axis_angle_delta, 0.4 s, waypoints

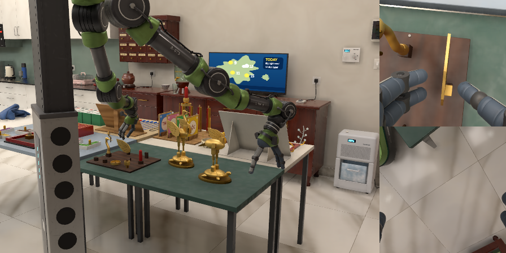R 629 -258 908, 0 0 -100, 100 0 0, 126, tips 0 -75 146, 12 74 147, -12 74 147. L 388 746 847, -25 30 -92, 85 51 -7, 34, tips 0 26 145, 12 -25 146, -12 -25 147. Base. Camera -312 -1371 1377, 46 86 -21, 88 -47 1

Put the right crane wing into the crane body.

right position: 0.0 0.0 -0.4; rotation: 0.44 -0.90 0.04 0.1
left position: 0.0 0.0 -0.8; rotation: 0.99 -0.14 -0.03 0.1; thumb: 0.0 0.0 0.0; index: 0.0 0.0 0.0; middle: 0.0 0.1 0.0
base: 0.0 0.0 0.0
